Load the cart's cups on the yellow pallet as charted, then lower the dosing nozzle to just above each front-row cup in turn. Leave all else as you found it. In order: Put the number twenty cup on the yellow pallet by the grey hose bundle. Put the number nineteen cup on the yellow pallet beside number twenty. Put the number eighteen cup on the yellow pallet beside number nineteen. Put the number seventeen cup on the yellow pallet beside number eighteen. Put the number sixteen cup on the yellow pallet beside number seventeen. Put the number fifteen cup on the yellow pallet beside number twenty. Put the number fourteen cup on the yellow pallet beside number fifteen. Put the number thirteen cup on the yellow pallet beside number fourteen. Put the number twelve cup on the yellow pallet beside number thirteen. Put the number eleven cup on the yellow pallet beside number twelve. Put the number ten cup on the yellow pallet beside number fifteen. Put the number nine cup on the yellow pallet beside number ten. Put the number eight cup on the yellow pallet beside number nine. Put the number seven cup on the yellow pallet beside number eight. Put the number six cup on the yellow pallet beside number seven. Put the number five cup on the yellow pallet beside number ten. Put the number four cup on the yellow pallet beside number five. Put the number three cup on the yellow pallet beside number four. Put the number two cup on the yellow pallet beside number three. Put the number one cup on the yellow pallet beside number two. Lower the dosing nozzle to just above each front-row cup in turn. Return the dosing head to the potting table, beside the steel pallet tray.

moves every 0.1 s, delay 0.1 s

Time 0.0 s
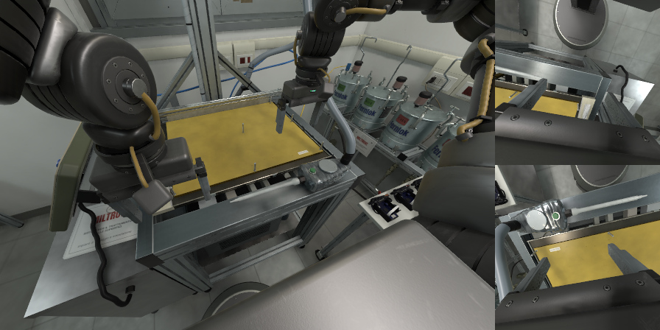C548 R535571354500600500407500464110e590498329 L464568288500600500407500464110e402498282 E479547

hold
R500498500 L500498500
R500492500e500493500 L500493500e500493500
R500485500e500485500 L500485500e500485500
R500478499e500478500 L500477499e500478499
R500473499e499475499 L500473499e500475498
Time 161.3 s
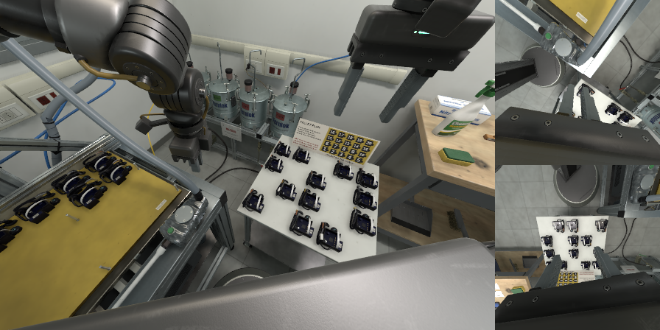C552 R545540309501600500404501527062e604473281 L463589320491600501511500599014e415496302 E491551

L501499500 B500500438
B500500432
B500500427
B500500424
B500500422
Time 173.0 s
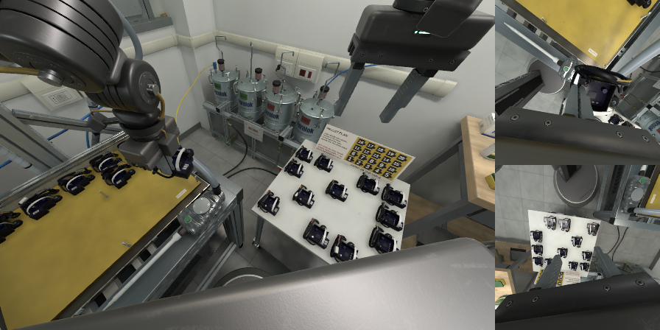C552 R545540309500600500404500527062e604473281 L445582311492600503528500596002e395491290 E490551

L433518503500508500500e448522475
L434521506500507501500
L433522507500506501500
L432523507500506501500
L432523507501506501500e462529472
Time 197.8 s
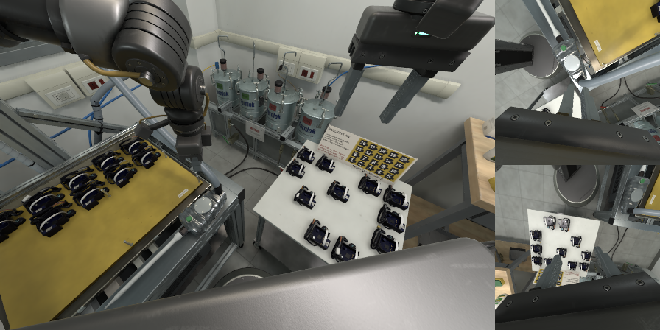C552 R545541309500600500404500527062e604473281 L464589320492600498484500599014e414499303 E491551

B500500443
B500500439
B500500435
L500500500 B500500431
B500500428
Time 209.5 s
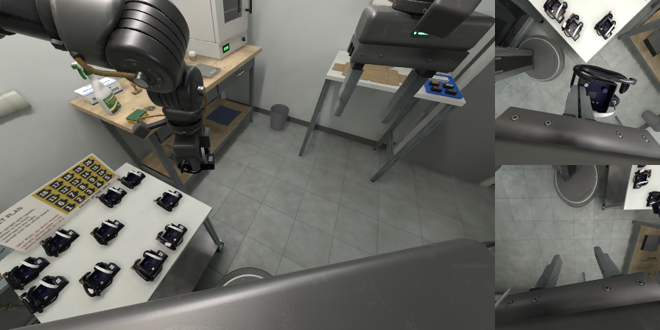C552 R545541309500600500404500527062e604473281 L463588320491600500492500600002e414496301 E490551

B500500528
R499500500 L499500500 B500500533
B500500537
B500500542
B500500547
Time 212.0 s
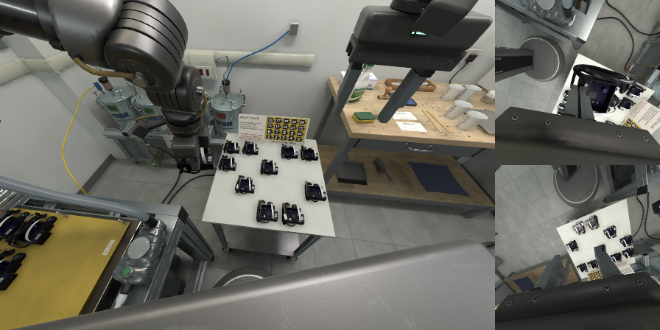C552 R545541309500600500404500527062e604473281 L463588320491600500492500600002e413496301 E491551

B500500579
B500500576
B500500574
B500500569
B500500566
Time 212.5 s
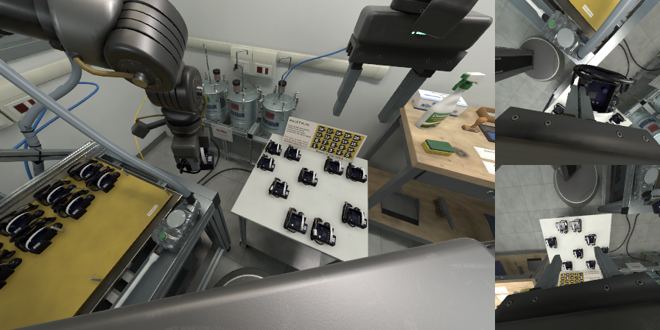C552 R545541309500600500404500527062e604473281 L463588320491600500492500600002e414496301 E491551

B500500563
B500500560
B500500555
B500500550
R501500499 B500500546
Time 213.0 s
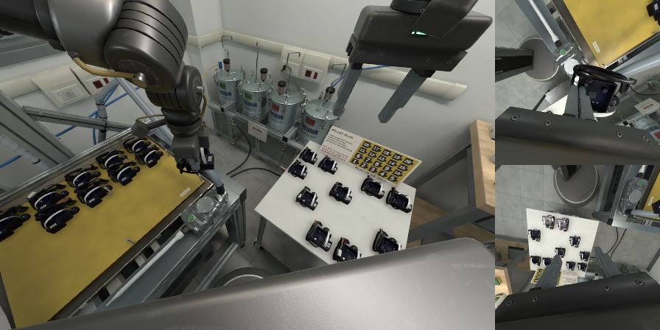C552 R545541309500600500404501527062e604473281 L463588320491600500492500600002e414496301 E491551

B500500542
B500500536
L501500500 B500500531
R501500500 B500500526
B500500521
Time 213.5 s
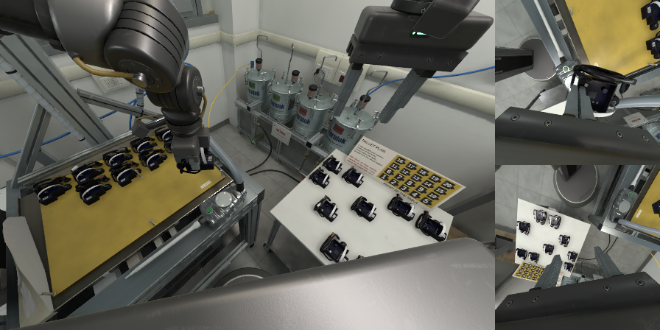C552 R545541309500600500404501527062e604473281 L463588320491600500492500600002e414496301 E491551

L501499500 B500500516
B500500510
hold
hold
hold
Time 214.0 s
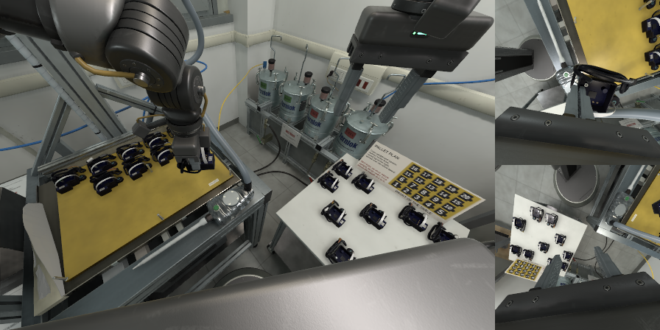C552 R545541309500600500404501528062e604473281 L463588320491600500492500600002e414496301 E491551

L489501497500504500500
L476503495500509500500
L458506493500515500500
L444509491500518500500
L435511492500518500500e444507478
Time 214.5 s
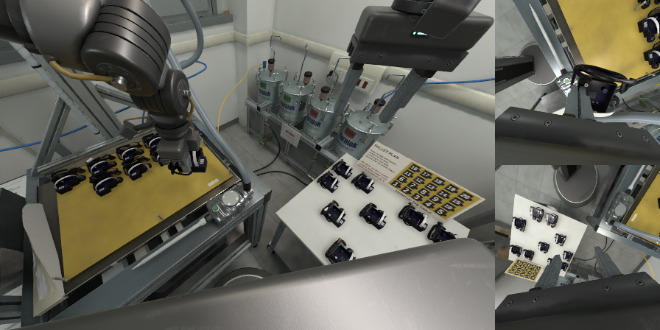C552 R545541309500600500404500527062e604473281 L454589318491600501503500600002e405496299 E490551

L432512494500517500500e443509474
L432512496500516501500e444513471
L431512498500515501500e446517469
R500500500 L431513500500513501500e450519467
L431513502500512501500e453520465
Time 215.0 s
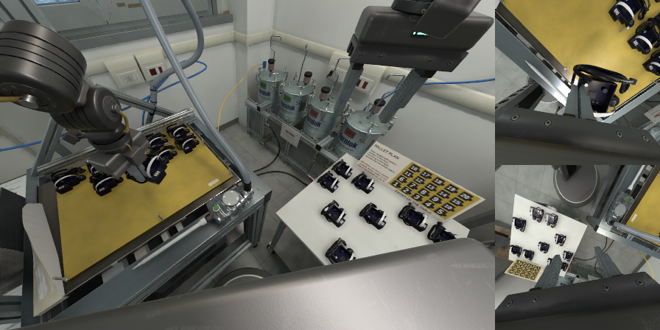C552 R545541309500600500404500527062e604473281 L421595316492600503533500595002e377503286 E491551

L431513502501512501500e458522464
L431512502501512501500e462522464
L431512502501511501500e467521465
L431513502500511501500e473520468
L431513502500511501500e478519471
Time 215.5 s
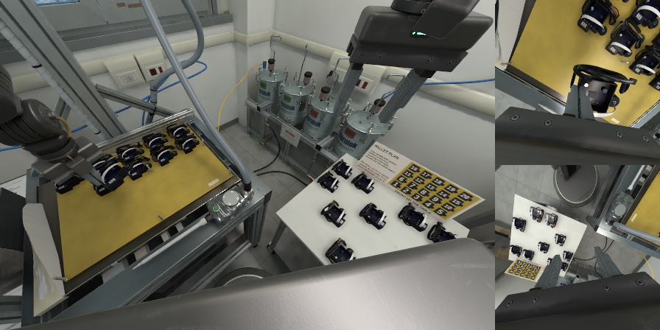C552 R545541309500600500404500527062e604474281 L386602317493600504552500586002e355514268 E491551

L431513502500511501500e482518474
L431512502501511501500e486516479
L431512502501511501500
L432512503501511501500
L434513503500511501500e494518497
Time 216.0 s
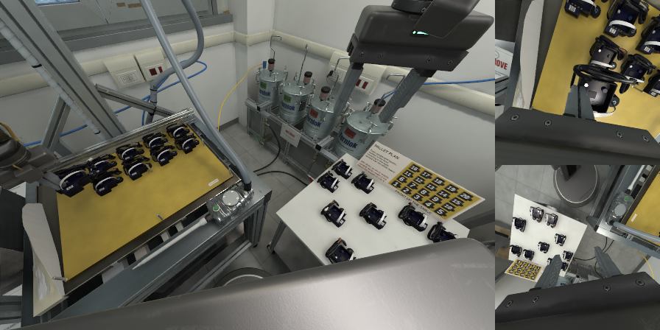C552 R545541309500600500404500528062e604473281 L351609318494600506568500574002e347523256 E491551

L442517503501510501500e495522503
L454524502501508501500e496525506
L469538502501505501500e497529509
L482550502e497536508
L493552502
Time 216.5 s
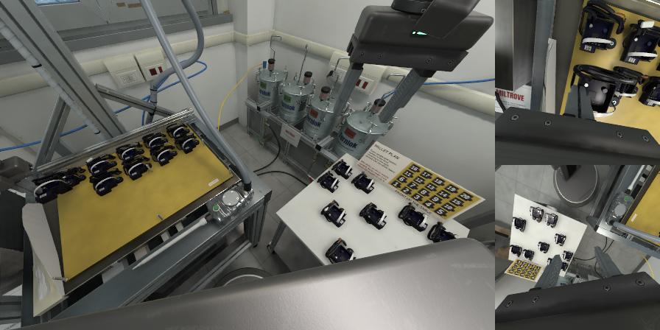C552 R545541309500600500404500527062e604473281 L325621318495600506578500562002e344534257 E491551

L498546502
L501532502e500520504
L502520502e501516503
L502509501
hold
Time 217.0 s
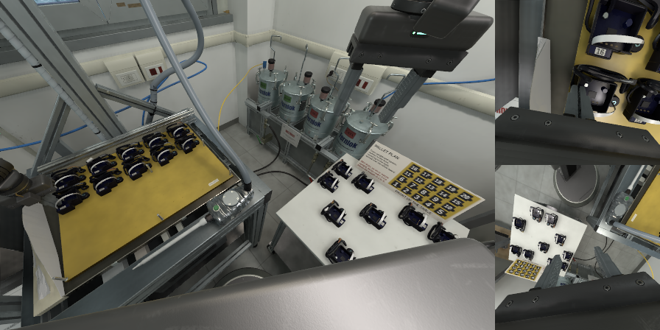C552 R545541309500600500404500528062e604473281 L323641318495600507578500562002e344547260 E491551

L501501500500500500500
L500501501
hold
hold
L500501500500500500514
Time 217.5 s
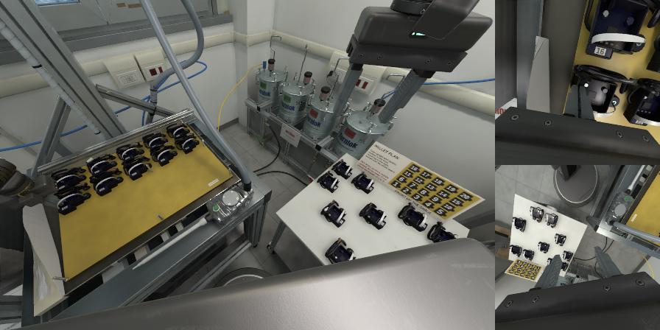C552 R545541309500600500404500527062e604473282 L323642319495600507578500562002e344548260 E491551

L500501500500500500512
hold
hold
hold
hold
L500493501
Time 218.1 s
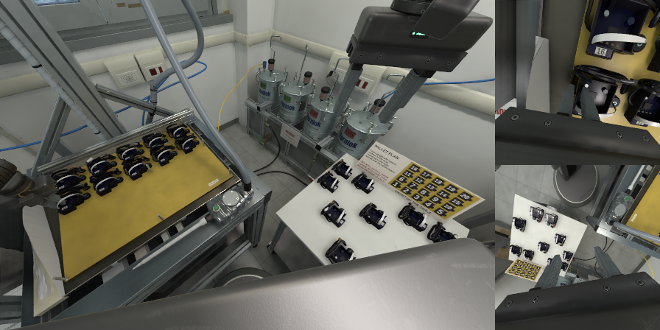C552 R545541309500600500404500527062e604473281 L324642319495600507578500562014e344548260 E491551

L500482501
L500466501
L501449501
L509443501500499500500
L522447500500497500500
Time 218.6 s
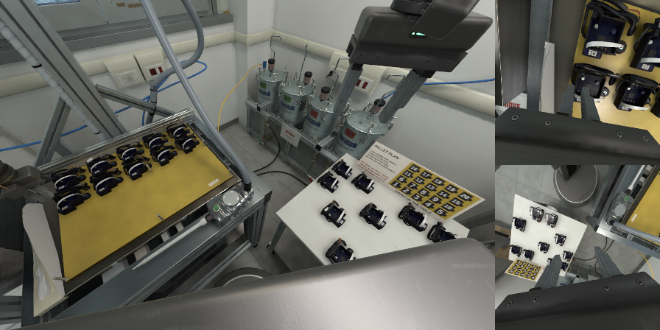C552 R545541309500600500404501527062e604473281 L324627319495600507578500562014e344542258 E491551

L539459500499494500500e502475495
L555473501499490500500e504475499
L568483501499488500500e506478505
L572488501499488499500e509478511
L573489501499488499500e512478518
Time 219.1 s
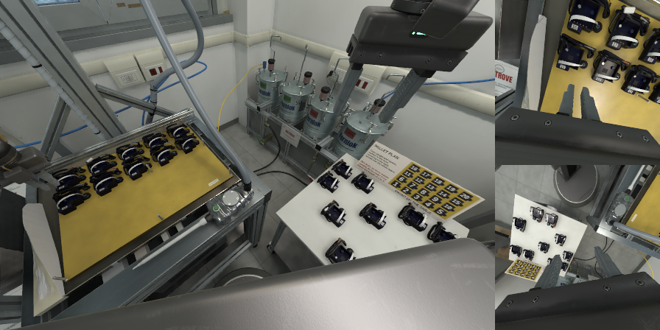C552 R545541309500600500404501527062e604473281 L348611319493600506569500573014e344531256 E491551

L573489500500487499500e516476523
L573489500500487499500e521474528
L573488500499488499500e525475533
L574488500499488499500e529478537
L574489501499488499500e534479539
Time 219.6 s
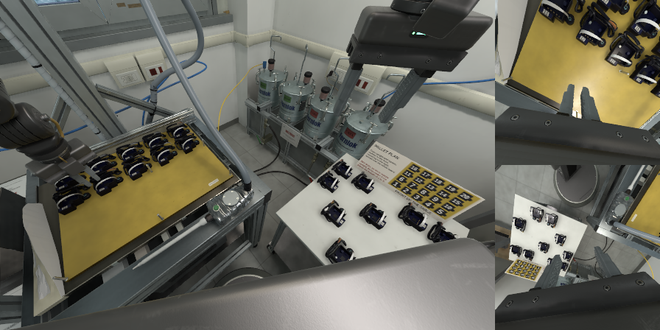C552 R545541309501600500404501528062e604474281 L384605319492600505552500586014e353519268 E491551

L573489501500487499500e543472539
L573488501500486499500e549471538
L573487500499486499500e552475537
L574487500499487499500e553481535
L574486501499487499500e557483532
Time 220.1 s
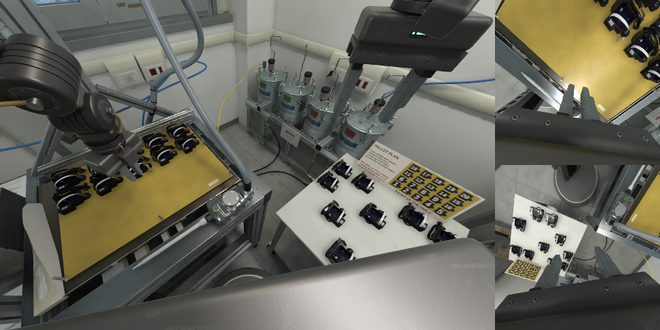C552 R545541309500600500404501527062e604473281 L420598320491600503531500595014e375506287 E491551

L572485501500488499500
L569484501500488499500
L566484501500488499500
L555486500499490499500
L540490500499493499500e535493507
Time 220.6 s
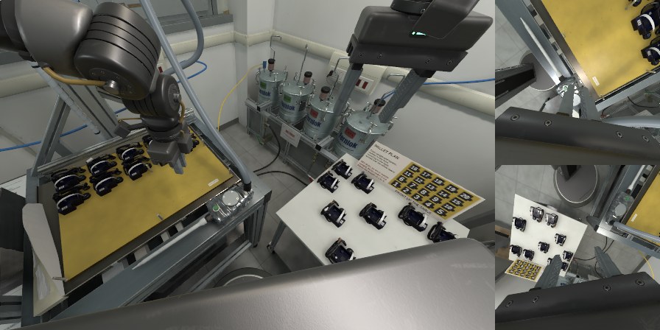C552 R545541309500600500404501527062e604473281 L454590320491600501510500600014e403498300 E491551

L523494500500495500500
L509498500
hold
L499500500
hold
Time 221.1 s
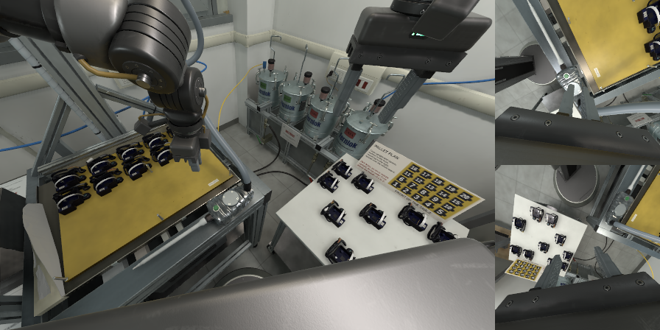C552 R545541309500600500404500527062e604474282 L463589320491600500504500600014e414497302 E491551

R501500500 L501500500
B500500497
B500500492
B500500485
B500500478
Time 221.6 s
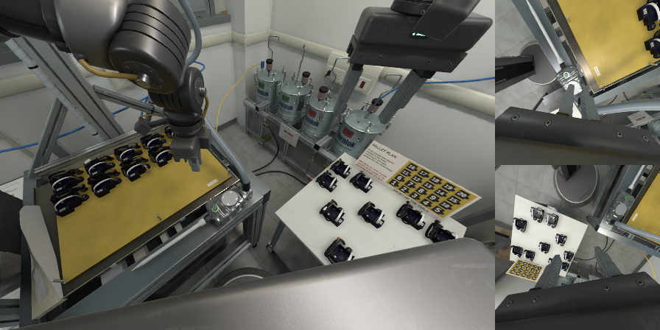C552 R545541309500600500404500527062e604474282 L463589320491600500504500600014e414497301 E491551

B500500472
L501499500 B500500466
R501500499 B500500460
L501500500 B500500454
L501500500 B500500449
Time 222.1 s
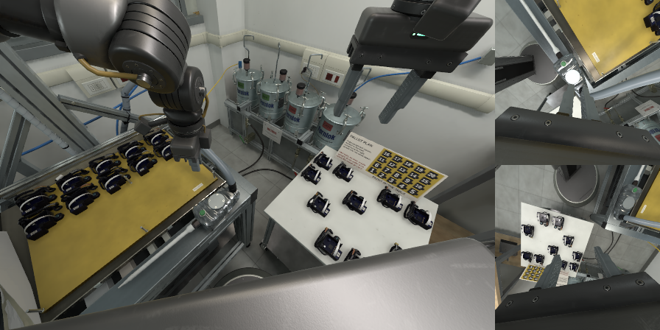C552 R545541309500600500404500527062e603474283 L463589320491600500504500600014e413497300 E491551

B500500445
L501500500500501500500 B500500440
B500500436
B500500431
R501500499 B500500428
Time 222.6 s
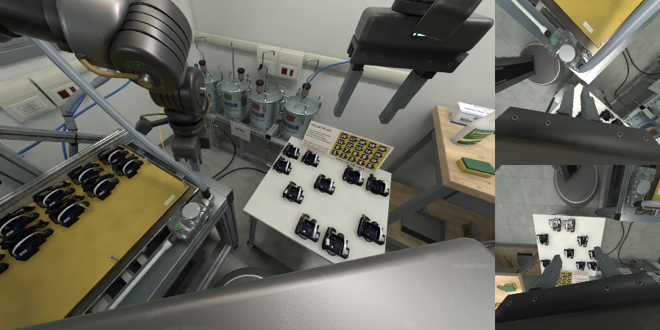C552 R545541309500600500404500527062e603474284 L463589320491600500505500600014e412497300 E491551

B500500425
B500500423
B500500420
B500500418
B500500417
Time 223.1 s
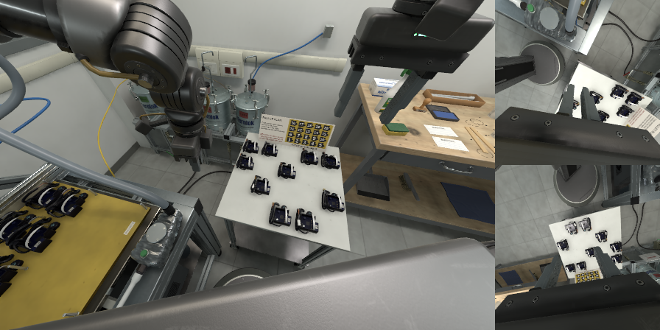C552 R545541309500600500404500527062e602474284 L463589320491600500505500600014e412497299 E491551

B500500416
B500500415
B500500416
B500500417
B500500418
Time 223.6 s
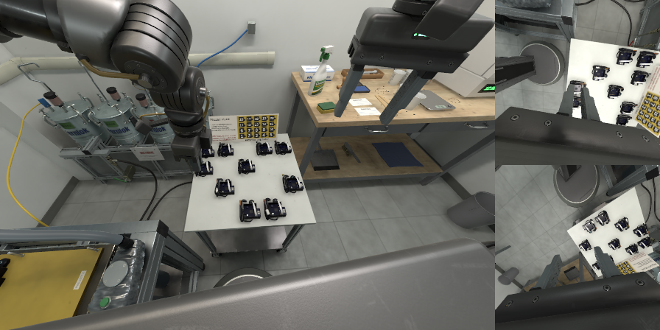C552 R545541309500600500404500527062e602474284 L463589320491600500505500600014e412497299 E491551

B500500419
B500500423
B500500425
B500500428
B500500431
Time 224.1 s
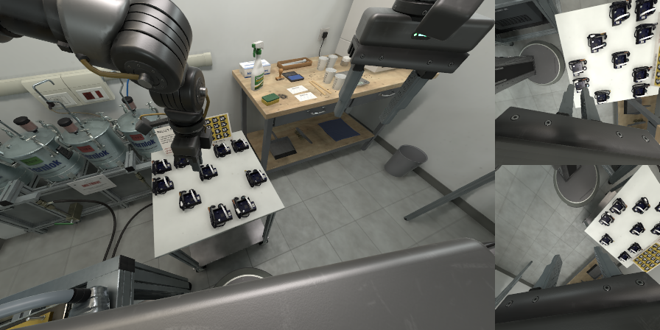C552 R545541309500600500404500527062e603474284 L463589320491600500505500600014e412497299 E490551

B500500435
B500500439
B500500444
B500500450
R499499500 B500500454
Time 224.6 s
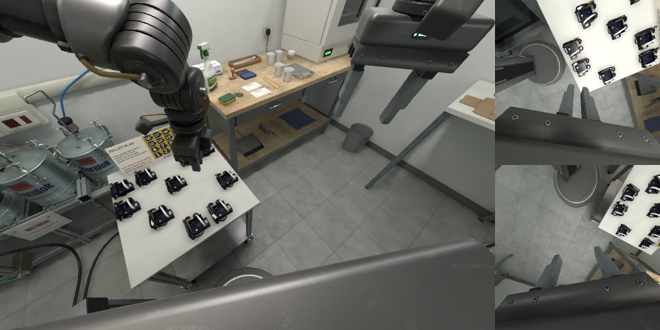C552 R545541309500600500404500527062e603474283 L463589320491600500505500600014e413497300 E490551

B500500459
B500500465
L499500500 B500500471
R499500500 B500500477
L498500499 B500500484
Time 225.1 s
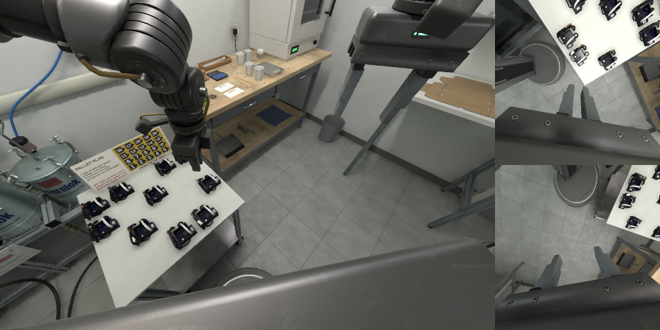C552 R545541309500600500404500528062e604474282 L463589320491600500505500600014e413497301 E490551

B500500490
L499500500500499499500
R499500500 L499499500
hold
hold
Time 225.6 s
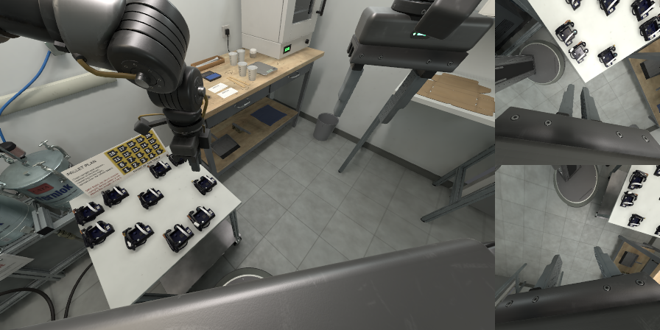C552 R545541309500600500404500527062e604474281 L463589320492600500504500600014e414497302 E491551

hold
hold
L490504500500498500500
L477510501500496500500
L461517502500494500500
L449522503500492500500
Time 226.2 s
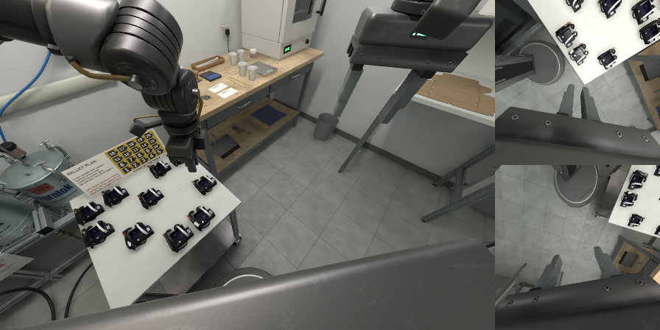C552 R545541309500600500404500527062e604474281 L459590320492600500501500600014e409498302 E490551

L442525503500490500500e453518491
L438526502500490500500e451519487
L437526502500490500500e452521485
L437527502500489500500e453523483
L437528503500489501500
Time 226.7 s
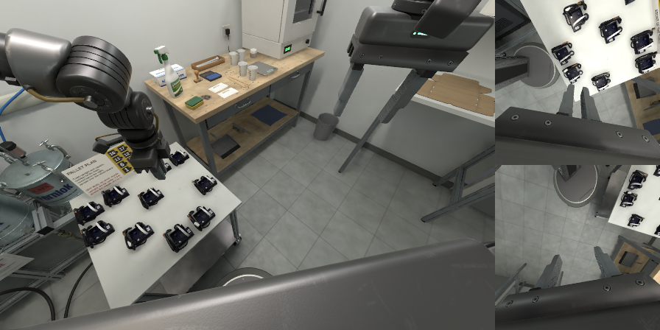C552 R545541309500600500404500528062e604474281 L431602322492600499485500599014e387508297 E491551

L437527503500490501500
L436527503500490501500
L436526503501489500500
L437526503501489500500e470521477
L437527503500489501500e476519480
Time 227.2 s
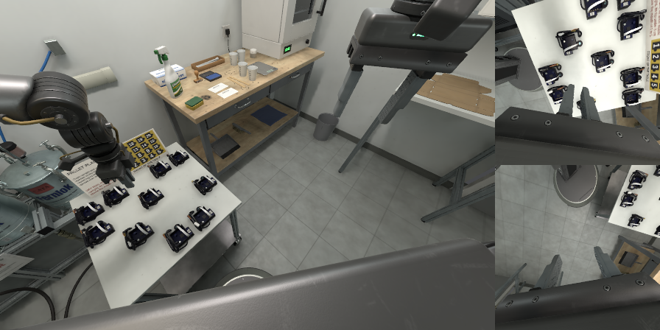C552 R545541309500600500404500527062e604474281 L399616324492600497467501594014e366521287 E491551

L437527504500490501500e479524483
L438526504500490501500e479527482
L437527503501489500500
L437527503501489501500e486528488
L437528503500487501500e491529494
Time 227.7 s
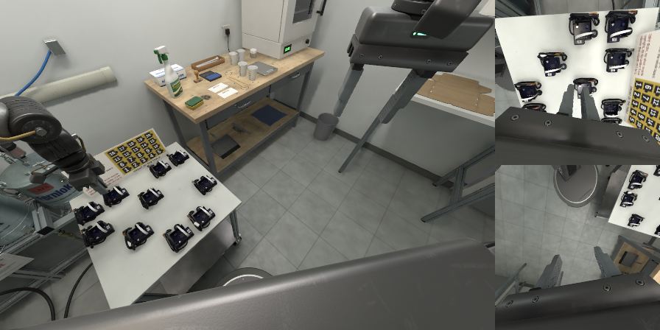C552 R545541309500600500404500527062e604474281 L367630325493600495450501587014e355533277 E490551

L440531504500486501500
L445537504501488501500e500534505
L450544505501491501500e505542511
L460549503501493500500e510544513
L470549503501495500500e515543517
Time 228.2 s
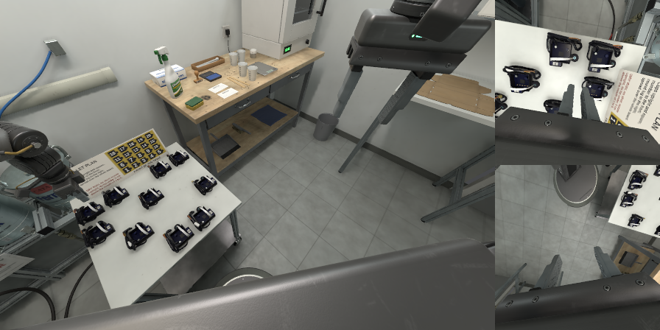C552 R545541309500600500404500527062e604474282 L338648327494600493434501575014e353550278 E490551

L482539503501496501500
L491527503
L498514503501499501500
hold
hold
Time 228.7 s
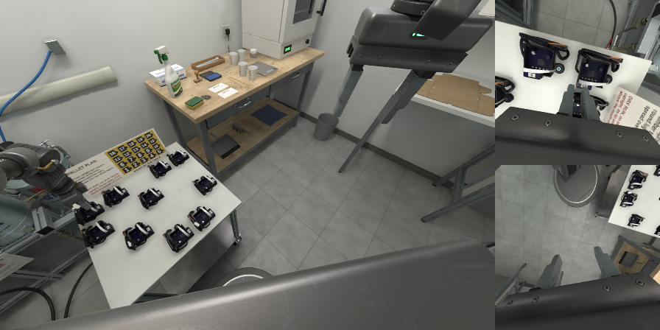C552 R545541309500600500404500527062e604474281 L328665327494600493429500571014e359565284 E491551

L500500501
hold
hold
L494503494
L488507487500500499500
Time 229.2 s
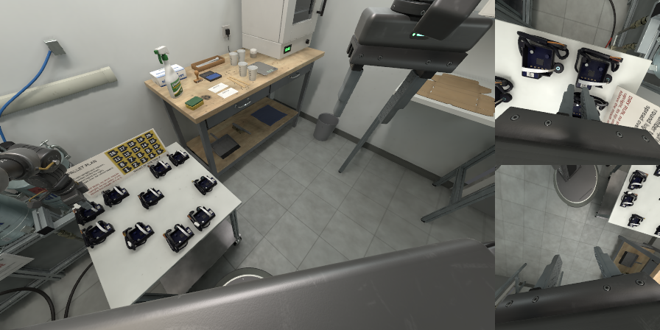C552 R545541309500600500404500527062e604474281 L328665328493600494429500570014e360565285 E491551

L486514485
L489520489
L494525495
L498525499
L500523500
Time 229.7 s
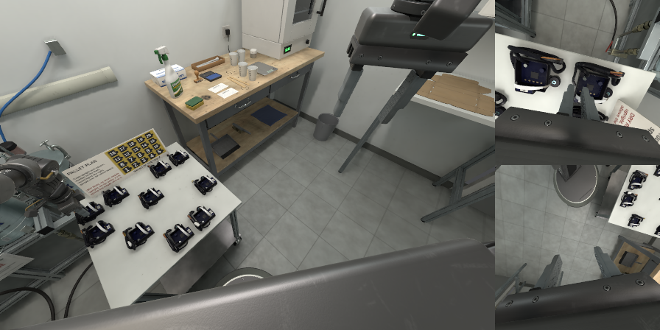C552 R545541309500600500404500527062e604474282 L323673323495600494429501570014e361572284 E491551

L501519500500500500486
L500512500
hold
hold
hold
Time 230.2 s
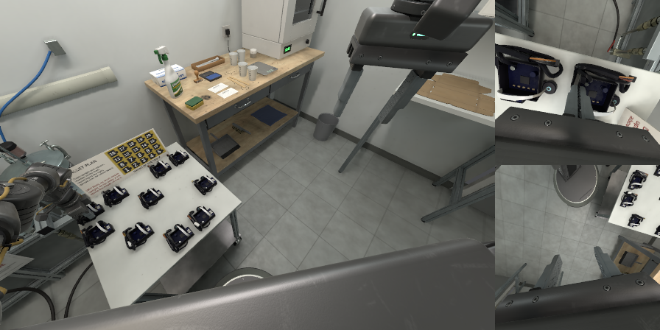C552 R545541309500600500404500527062e604474282 L323681323495600494429501570002e367581287 E491551

hold
L500489500
L500475500
L500456500
L501443499
L501433499
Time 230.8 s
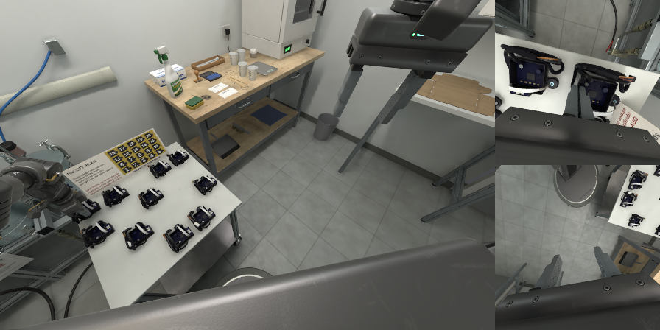C552 R545541309500600500404501527062e604474281 L323672323494600494429500570002e360572283 E491551

L502429499e481448483
L507429500e485450485
L514432500e491456485
L530442499499503500500e491462481
L547453499499507500500e494465483
